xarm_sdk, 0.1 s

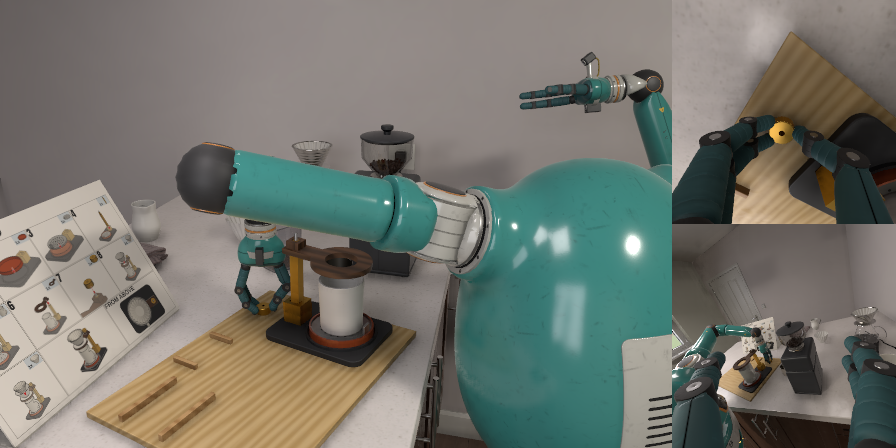R 400 -195 392, 26 96 -7, 92 -27 -30, 126, tips 0 -75 146, 12 74 147, -12 74 147. L 332 443 32, 0 1 -100, -29 -96 -1, 18, tips 0 17 145, 12 -18 146, -12 -17 147. Base. Camera -678 617 579, 89 -29 -35, -31 -95 -1
right.set_servo_cartesian([399.8, -195.2, 391.7, -102.8, -72.4, -2.8])
right.set_gripper_position(850)
right.move_thumb(0.0, -74.9, 145.6)
right.move_index(11.5, 73.6, 146.7)
right.move_middle(-11.5, 73.6, 146.7)
left.set_servo_cartesian([331.9, 442.6, 31.6, -179.4, 0.3, -17.1])
left.set_gripper_position(119)
left.move_thumb(0.0, 17.3, 145.2)
left.move_index(11.5, -17.7, 146.4)
left.move_middle(-11.5, -17.2, 146.7)
base.move(0.0, 0.0, 0.0)

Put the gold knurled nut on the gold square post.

left.set_servo_cartesian([331.9, 442.6, 46.6, -179.4, 0.3, -17.1])
left.set_gripper_position(21)
left.move_thumb(0.0, 8.2, 141.8)
left.move_index(11.5, -11.3, 144.5)
left.move_middle(-11.5, -8.7, 144.2)
base.move(0.1, -0.1, 0.0)
